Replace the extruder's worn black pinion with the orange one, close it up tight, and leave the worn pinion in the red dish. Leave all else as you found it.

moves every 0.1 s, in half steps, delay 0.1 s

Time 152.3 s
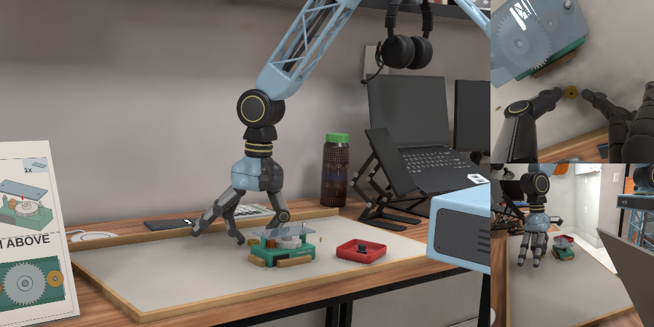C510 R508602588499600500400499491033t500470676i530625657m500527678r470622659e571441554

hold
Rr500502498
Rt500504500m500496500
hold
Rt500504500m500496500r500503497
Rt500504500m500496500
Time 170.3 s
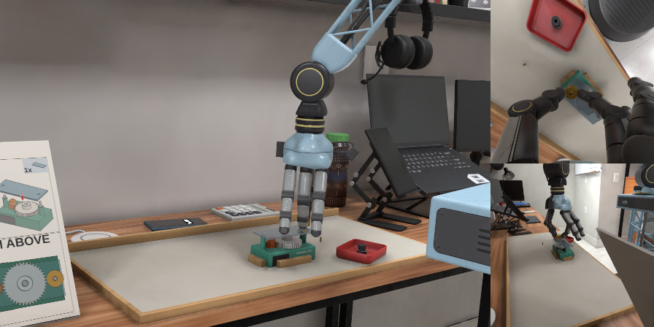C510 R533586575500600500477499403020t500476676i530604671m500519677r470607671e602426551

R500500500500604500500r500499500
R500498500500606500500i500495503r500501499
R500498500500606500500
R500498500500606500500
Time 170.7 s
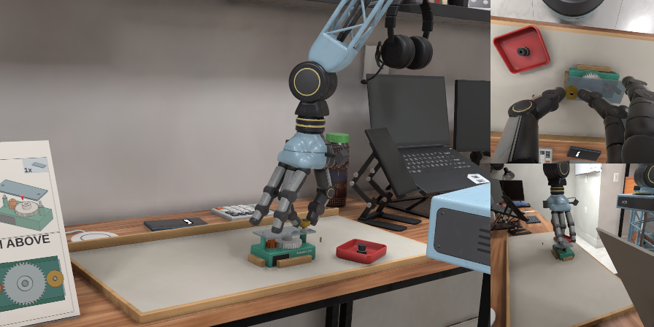C510 R533586576499600500411499454020t500476676i530596676m500519678r470603673e591422542

R500498500500608500500
R500500498500610500500
R500498498500610498500e460492469
R500498500500610498500
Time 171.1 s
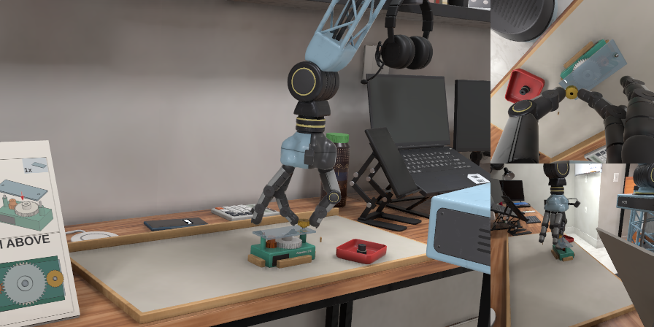C510 R533586576499600500402499522020t500476676i530594676m500519678r470603673e584420537

R500498500500610500500
R500500500502610500500
R500498498502610500500
R500498498500610500500
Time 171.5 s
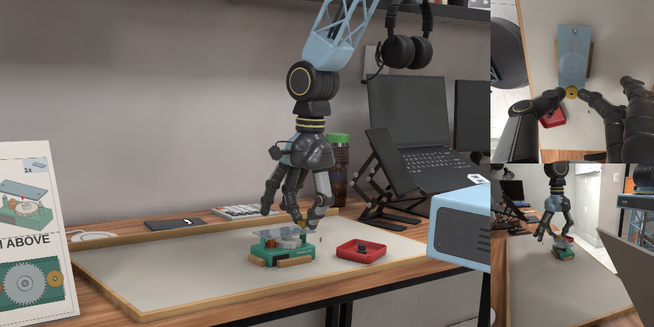C510 R534586576500600500449500586020t500476676i530594676m500520678r470603673e576419530

R500498500500610500500
R500500500500610500500
R500500498500610500500
R502498498500610500500
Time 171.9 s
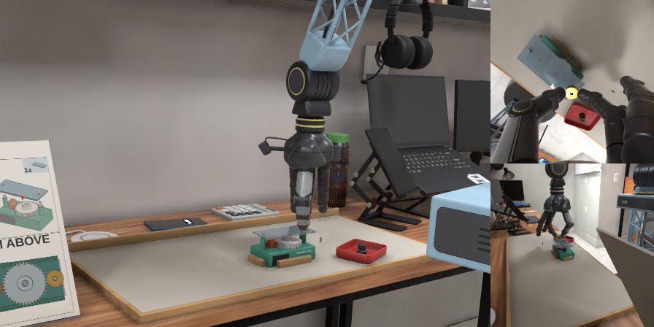C510 R534586576500600500528500596020t500476676i530594676m500520678r470603673e567420523

R500498498500608500500
R500498498500608500500
R502498498500610500500
R500500498502610500500
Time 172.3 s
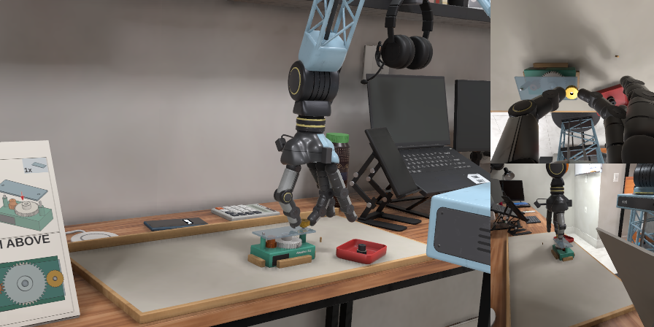C510 R534586576500600499593500537020t500476676i530594677m500520678r470603673e557422515

R500500500500610498500
R500498500500608500500e461514467
R500500500500606500500
R500498498500604500500
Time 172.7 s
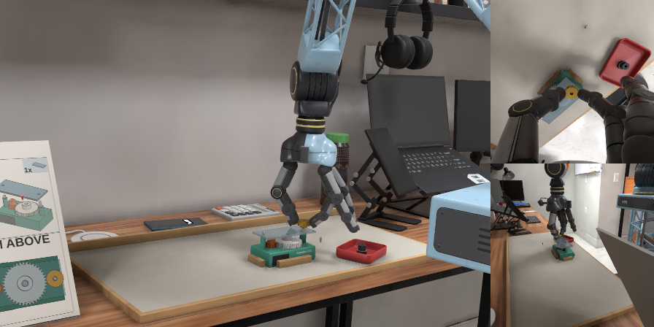C510 R534587576500600499595500468020t500476676i530594677m500520678r470603673e550424509

R500500498500602498500
R500498498500590500500
R500498500500574500500
R502498500500554500500
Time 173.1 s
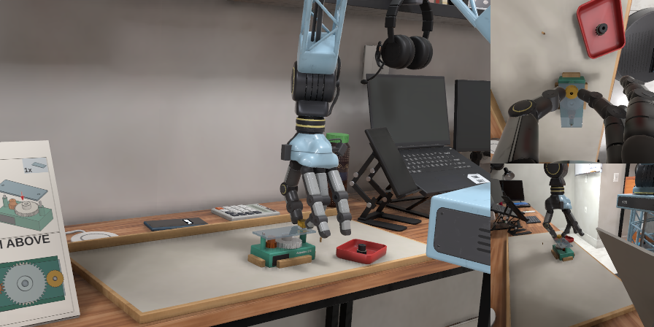C510 R534587575500600499549499413020t500476676i530594677m500520678r470603673e542428502

R500500500500536500500e477514481
R502498498500518500500
hold
hold
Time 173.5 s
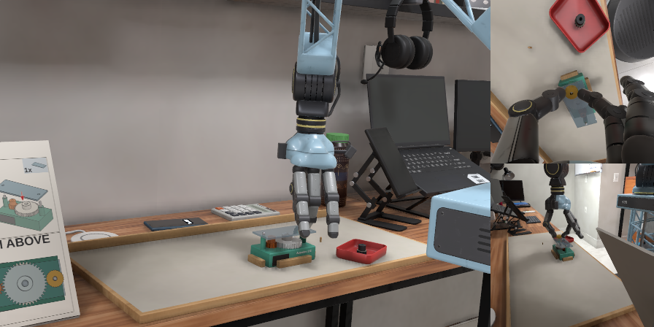C510 R534587575500600499521499402020t500476676i530594677m500520678r470603673e537431498

R500500500
Rt500508497m500490496r500504497
R500498500500494500500t500503499m500496499r500502499
R502498500500488500500t500499500m500501500r500501500
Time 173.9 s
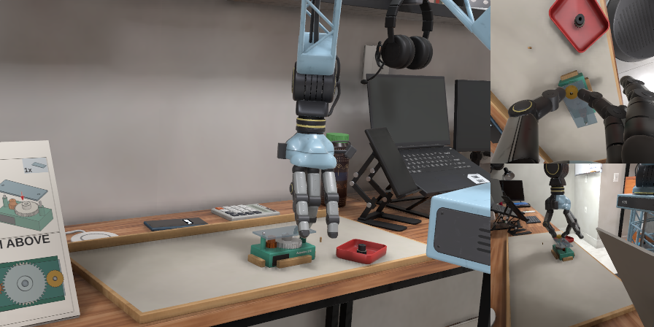C510 R534587575500600499521499402020t500476676i530594677m500520677r470603673e537431499

R502498500500472500500
R502496500500454500500m500501500
R500496500500430500500t500499500m500501500r500499500
R500496500500408498500t500497500i500504498m500504500r500502499
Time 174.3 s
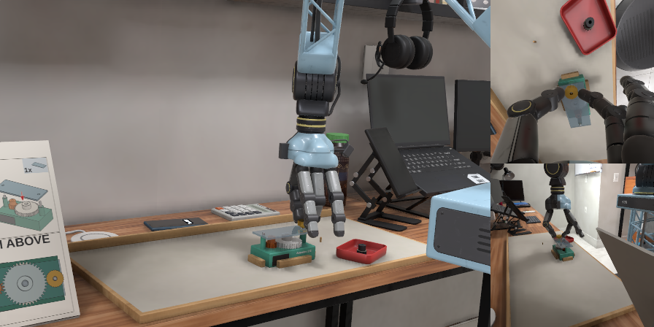C510 R534586575500600499540500408023t500474676i530594677m500521678r470603673e540429500

R500498500500396500500t500496500m500504500r500501500
R502500500500396500500t500498500i500509495r500506496
R502498502500396500500i500516491m500502500r500511492
R500498502500396500500i500516490m500502500
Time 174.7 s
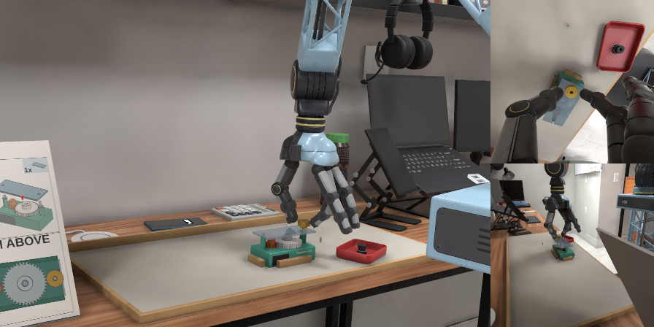C510 R534586575500600499591499458030t500471676i530599674m500525678r470605672e548425507

R500498502500394500500i500515490r500512491
R500500502500394500500i500512491r500510492
R500500500500392500500i500509493r500508493
R500500500500392500500i500506495
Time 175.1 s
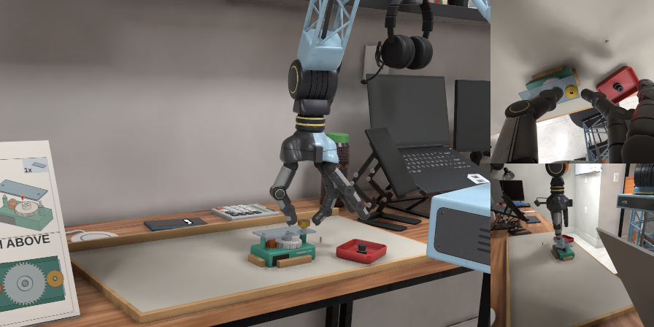C510 R534586576501600500594499534032t500471676i530618662m500526678r470620662e556422513

R500500500500392500500
R498500502498390500500r500502499
R500498502498390500500i500501499
R500498500500392500500
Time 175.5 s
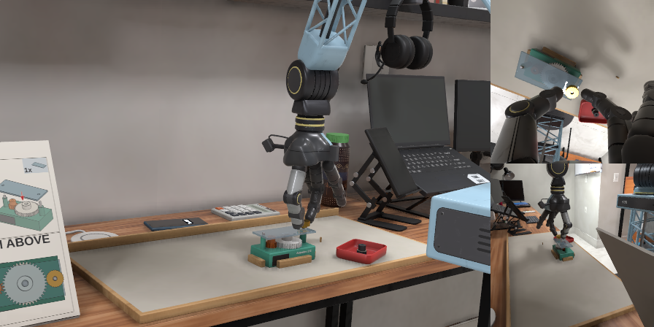C510 R534586576501600500531499595032t500471676i530624657m500527678r470625656e567420522

R500500498500392500500
R498500500498392500500r500501499
R500500502498392500500
R500500500500392500500
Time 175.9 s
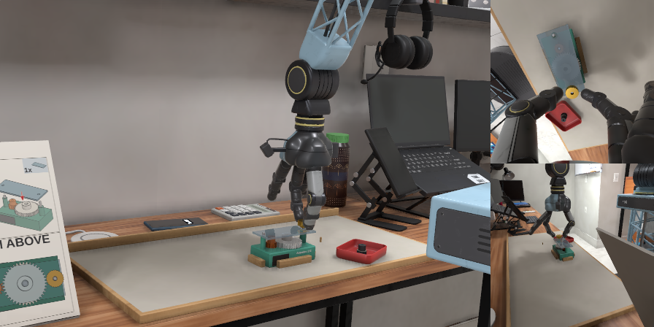C510 R533586576500600501462499592032t500471676i530624657m500527678r470623658e573419527

R500500498500392500500
R500500498498392500500
R500500500498390500500
R500500500500390500500
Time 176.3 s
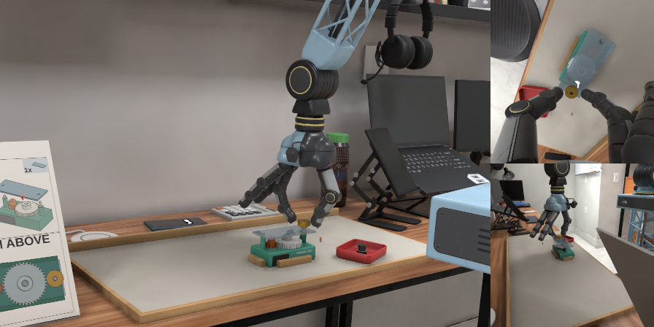C510 R533586576500600501407500537032t500471676i530624657m500527678r470623658e581419533

R500500498500392500500
R502500498498392500500e548512540
R502500500498392500500
R502500500500394500500
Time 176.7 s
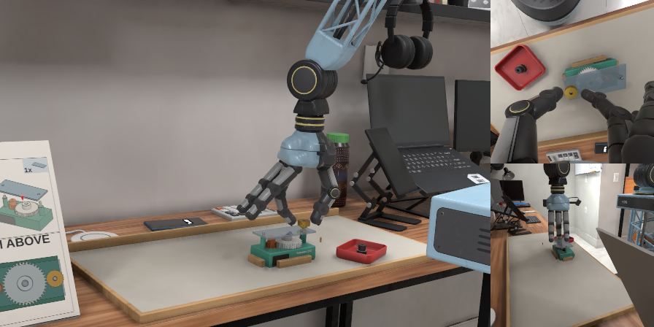C510 R533585576500600500414500449032t500471676i530624657m500527678r470623658e592422543

R500500498500396500500
R500500498500398500500
R502502502498398500500
R502500500498396500500
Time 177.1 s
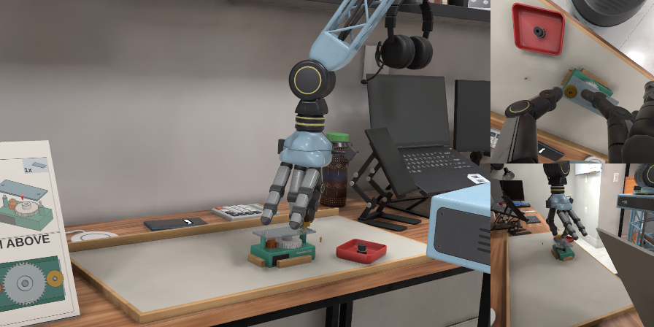C510 R533585575500600500474500403032t500471676i530624657m500527678r470623658e601425550

R502500500500396500500
R500500500500400500500e545528538
R500502500500402500500
R500502502498402500500
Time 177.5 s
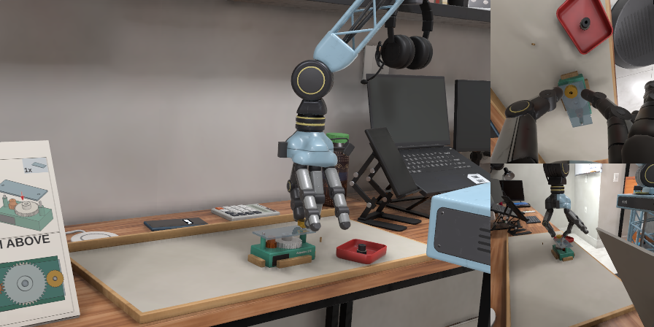C510 R534585575500600500548499412032t500471676i530624657m500527678r470623658e610431558

R500504500498402500500
R500504500500412500500
R500504500500428500500
R500500500500456500500
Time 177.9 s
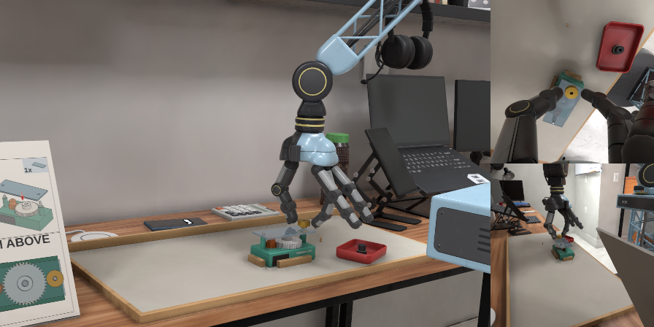C510 R534586576501600499590499455032t500471676i530624657m500527678r470623658e616436564

R500500500
hold
hold
R500500500500504500500t500502500m500499500
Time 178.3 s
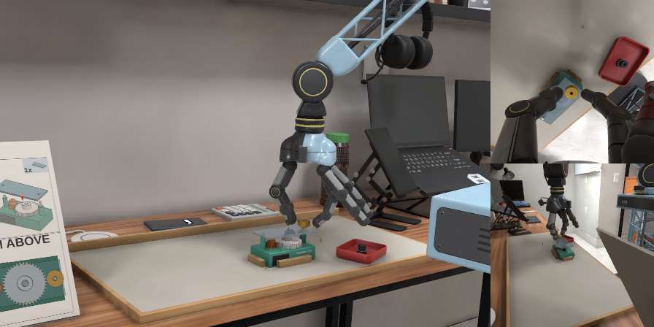C510 R534586576501600500597499474032t500471676i530624657m500527678r470623658e618438565

R502500500500506500500t500506500m500496500
R500500500500510500500m500495500
R500500500500516500500t500506500
R500500500500526500500t500500499m500495500
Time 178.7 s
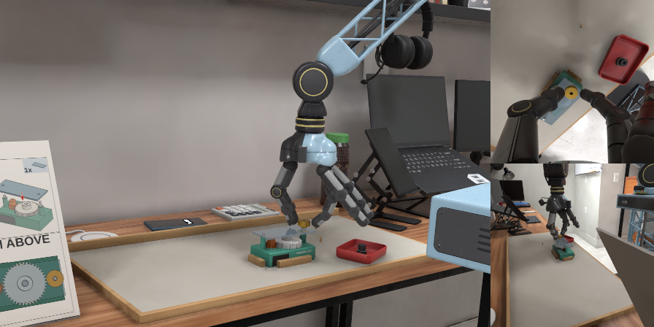C510 R534586576501600500595499470026t500474676i530624657m500524678r470623658e617438565

R502500498500538500500t500503499i500499501m500497499r500501499
R502500498500556500500t500507497i500495504m500492497r500498502
R500500500502574500500t500512496i500493506m500488495r500494505
R500500500502588500500i500492506r500491507
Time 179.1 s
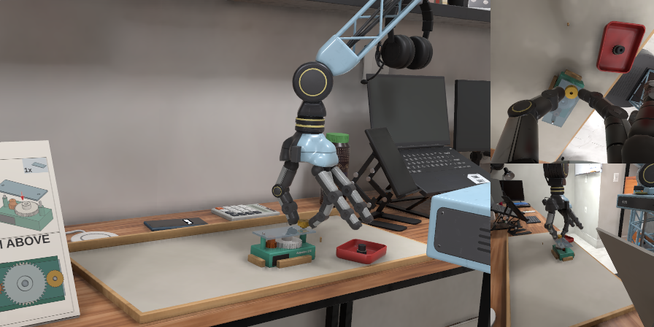C510 R534586576500600499583499445022t500475676i530623658m500520677r470622659e614435562

R502498500500598500500i500492506r500491507
R502498500500602500500i500492506m500489496r500494504e468476470
R502498500500602500500i500492505r500497502
R502498498500602500500i500492505
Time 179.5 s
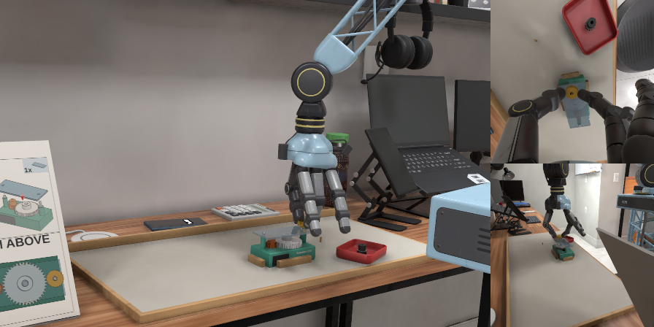C510 R533586576500600500529500404020t500476676i530613666m500520677r470609670e606429556

R502498498500604500500i500492505
R500500500500606500500i500492505
R500500500500606500500i500492504
R500498500500606500500i500491504m500488496
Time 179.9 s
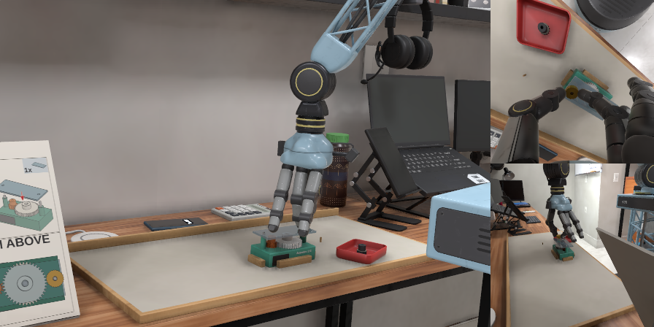C510 R533586576499600500455499411020t500476676i530603672m500520677r470606672e598425548

R500498498500606500500
R500500498500606500500
R500498498500608500500
R500498498500610500500
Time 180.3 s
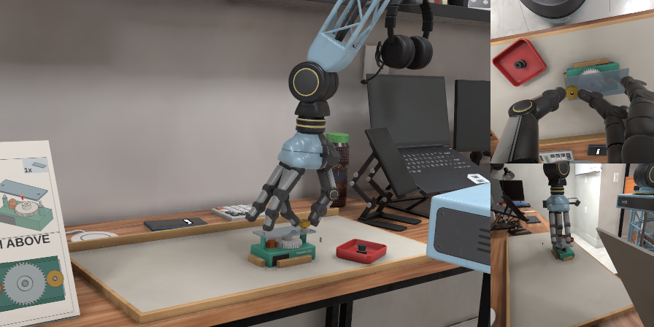C510 R533586576499600500405499467020t500476676i530595676m500520677r470606672e589422541

R500500498500612500500
R498500500500612500500
R498498500500612500500
R500498500500612500500
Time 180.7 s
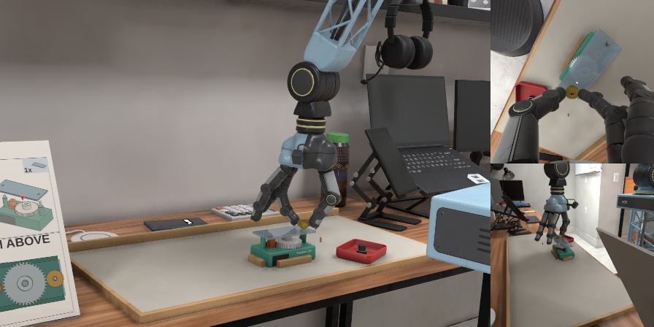C510 R534587576499600500416499555020t500477676i530595676m500520677r470606672e578420532

R500498498500610500500
R500498498500610500500
R500498500500610500500
R500500500500612500500
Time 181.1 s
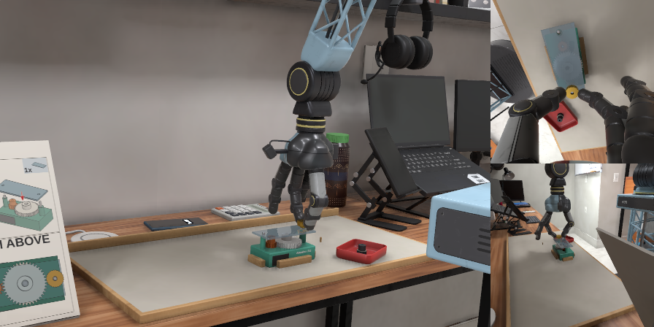C510 R534586576500600500473500596020t500477676i530595676m500520677r470606672e572419527

R500498500500610500500
R500498500500610500500
R500498500500610500500
R502498498500610500500
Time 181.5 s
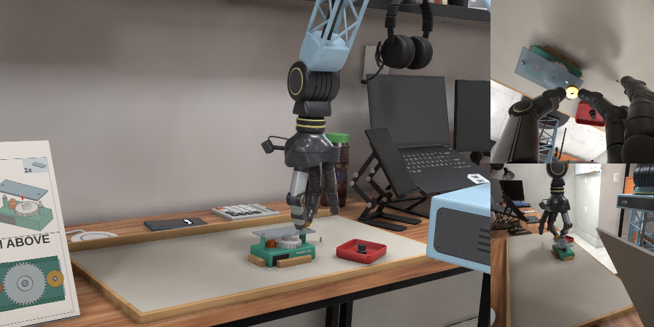C510 R534587576500600500552500586020t500477676i530595676m500520677r470606672e563420520

R502500498500610500500
R502500500500610498500
R502498500500608498500
R502498500502606500500e461512467
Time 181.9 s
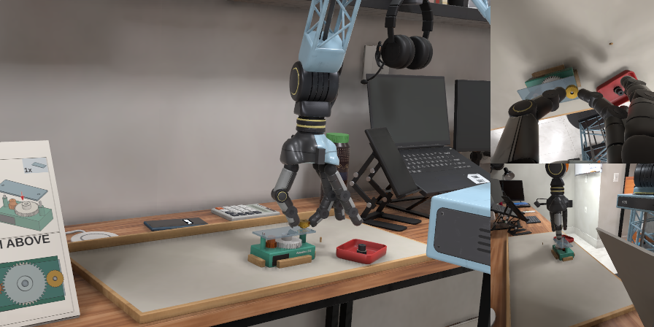C510 R534587576500600499598500521020t500476676i530595676m500520677r470606672e554423513

R502500498502604500500
R502500498500604500500
R502500498500602500500
R502500500500598500500
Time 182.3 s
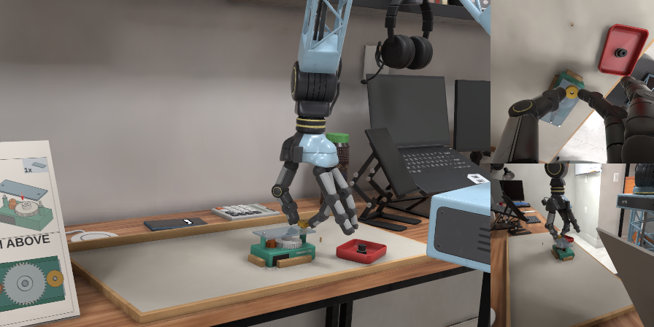C510 R534587575500600500584500446020t500476676i530595676m500520677r470606672e546426506

R502500500500588498500
R500500500498574498500
R502500498500554500500
R502500498500536500500
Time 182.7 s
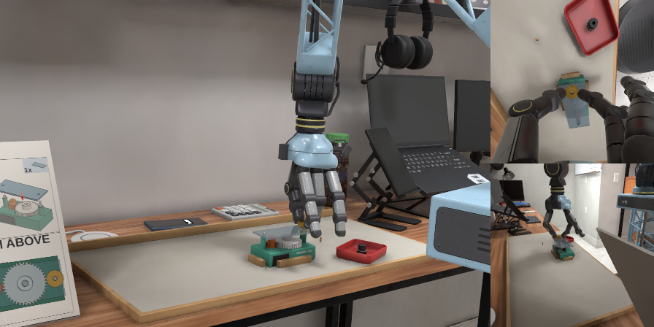C510 R534587576500600499534499406020t500477676i530595676m500520677r470606672e538431499

R502498498500518500500
hold
hold
R502500500500492500500t500508498m500490497r500502499
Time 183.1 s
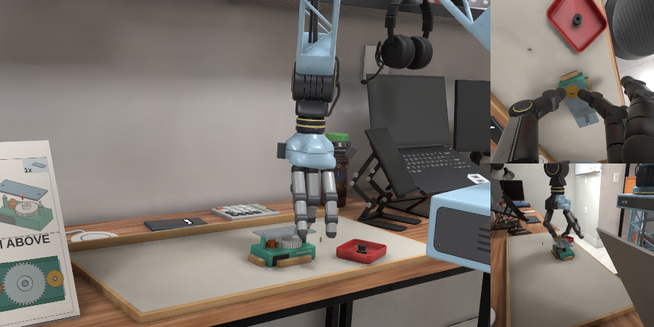C510 R534587575500600500518500402020t500476676i530595676m500520677r470606672e536432498

R502500500500484500500t500503499m500496499r500501500
R502498500500470500500t500499500m500501500
R502498498500452498500
R502498500500428498500
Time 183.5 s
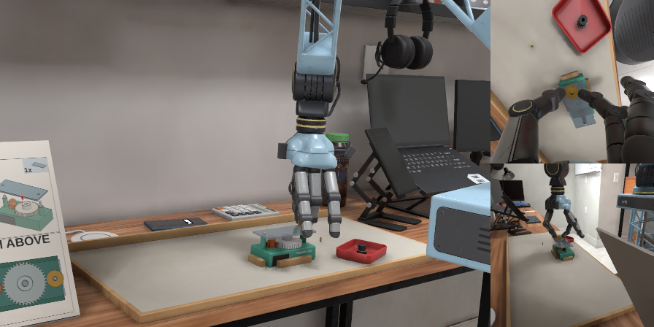C510 R534587575500600500533500406023t500475676i530595676m500521678r470606672e539430499

R500496500500408500500t500500499m500501500
R500496500500398500500t500498500i500502499m500503500r500502499
R502498500500396500500t500497500m500504500
R500500502500396500500t500497500
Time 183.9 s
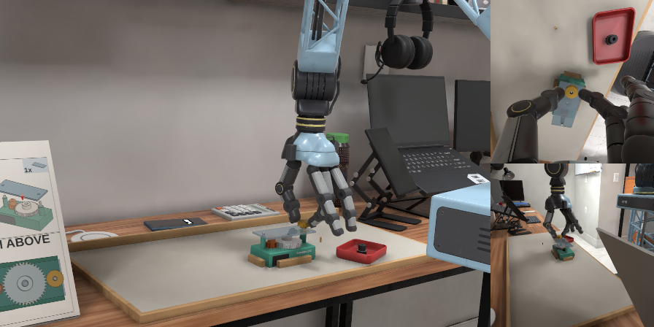C510 R534586575500600500579500439025t500474676i530595676m500522678r470606672e545426504

R500500502500396500500t500498500i500511494r500507495
R500498502500394500500i500519489m500501500r500510493
R500498500500392500500i500517490m500501500r500513490
R500500502498392500500i500512492r500509493
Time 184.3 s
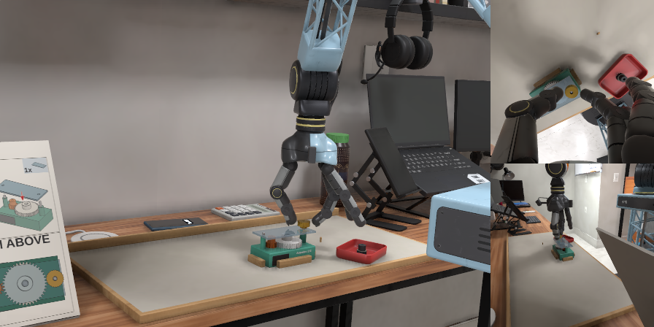C510 R534586576501600501598499522030t500471676i530610668m500525678r470614666e556422513

R500500502498392500500i500509494r500507494
R500500502500390500500i500508494r500505495
R500498500500390500500i500506495
R498498498500392500500i500504497r500505496
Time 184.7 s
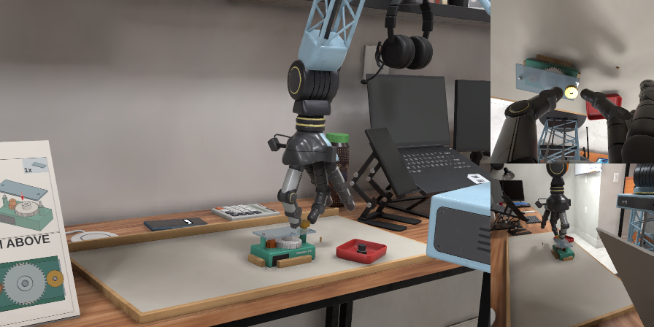C510 R534586576500600500560499580031t500471676i530621660m500526678r470621660e562420518

R498500500500392500500r500503497
R500500500500390500500
R500500500498390500500r500505496
R500500500498392500500r500503497
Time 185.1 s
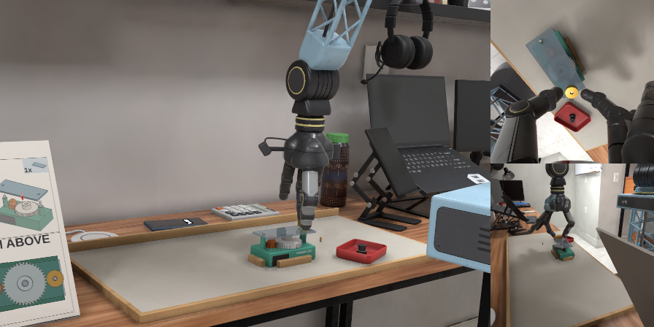C510 R534586576500600501473499596031t500471676i530625657m500526678r470619662e572419527

R500500500500392500500
R500500498500390500500r500505496
R500500498500390500500r500505496e547506538
R500500500498392500500
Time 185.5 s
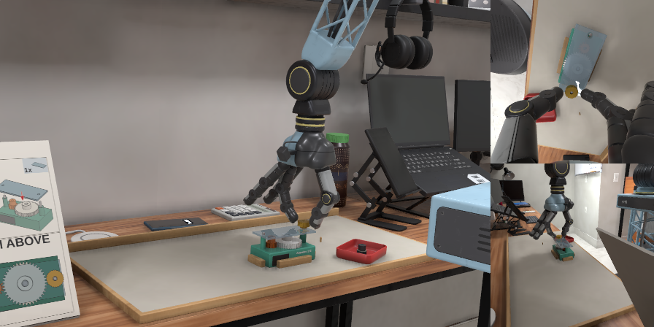C510 R533586576500600501417499555031t500471676i530625657m500526678r470619662e578419531

R500500500498392500500r500503497
R500500500500392500500
R500500498500390500500
R502500498500392500500
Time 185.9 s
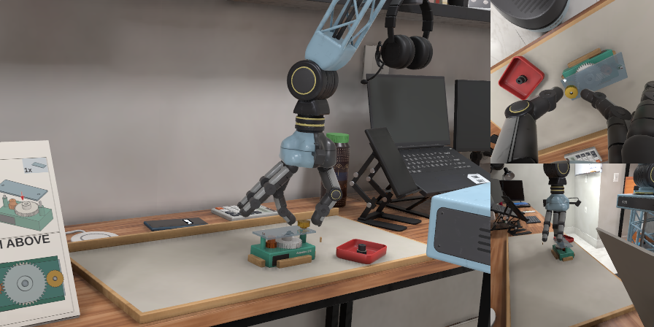C510 R533586576499600500402500478031t500471676i530625657m500526678r470624657e588421539

R502500500500394500500
R502500500500396500500
R500500500498396500500
R502502500498398498500
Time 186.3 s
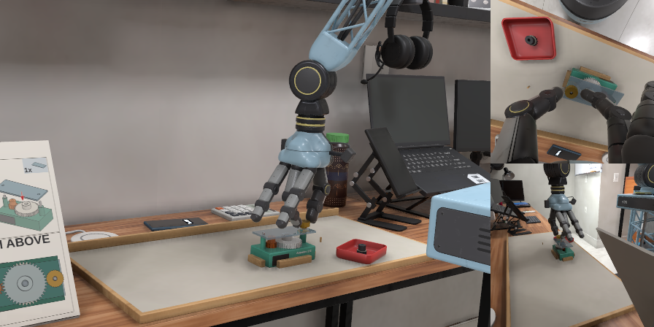C510 R533585575500600500456500410031t500471676i530625657m500526678r470625657e599425548

R500500500500400500500
R500500500500400500500
R502500500500400500500
R502502500498402500500
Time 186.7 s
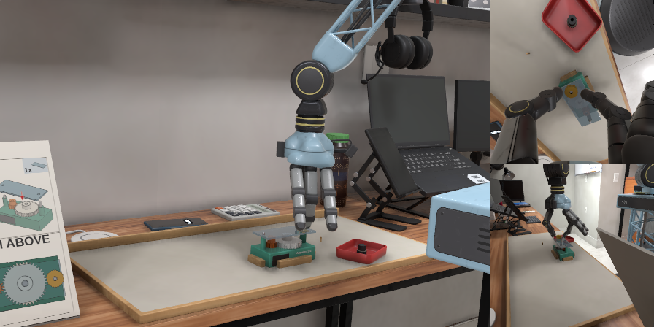C510 R534585575500600500520500402031t500471676i530625657m500526678r470625657e605428554

R502502500498402500500
R500502500500404500500
R500504500500414500500e537532534
R500504500500426500500
